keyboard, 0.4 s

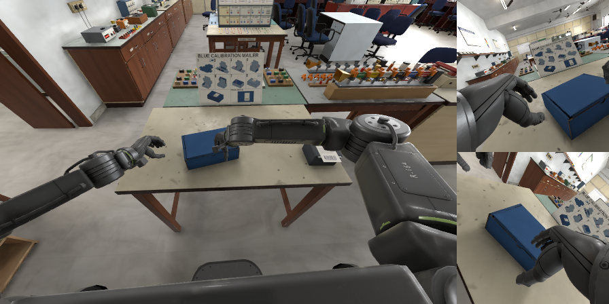R -25 458 383, -6 100 -3, -44 0 90, 65, tips 12 1 105, 18 78 106, 4 78 105, -10 79 102, -23 77 91. L -241 425 363, 41 83 39, 18 34 -92, 30, tips 13 -18 104, 18 -60 105, 3 -61 105, -11 -60 102, -23 -63 92. Base. Head -4 50. Camera 591, 0 77 64, 100 0 0

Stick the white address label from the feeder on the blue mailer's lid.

R> d3 r1 s1 x1 L> d3 r1 s1 B -54 -51 -1.3
